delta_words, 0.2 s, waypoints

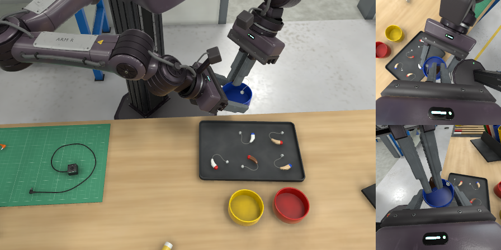R 115 591 512, 78 58 25, 31 0 -95, 73. L 109 538 518, -36 89 -27, -61 0 79, 9. Camera 702, 0 81 58, 100 0 0

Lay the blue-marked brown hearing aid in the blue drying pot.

R up 1 near 1 close 6 L down 20 tipleft 1 close 2
